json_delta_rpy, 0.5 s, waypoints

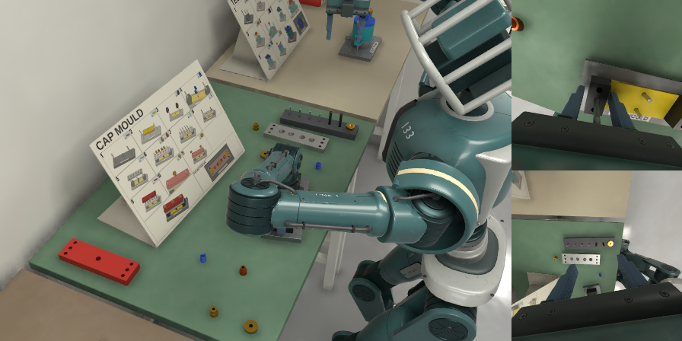R 379 -381 301, 0 0 -100, -97 -25 0, 70. L 358 103 40, -1 -1 -100, 25 -97 0, 42. Base. Camera 61 967 1046, 29 -68 -68, -92 -40 1

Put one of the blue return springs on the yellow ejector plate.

{"right": {"position": {"x": 0.1, "y": 0.0, "z": 0.1}}, "left": {"position": {"x": 1.9, "y": 2.2, "z": 46.6}, "grip": 0.31}, "base": {"forward": -0.2, "left": -0.1, "turn_left": 0.0}}
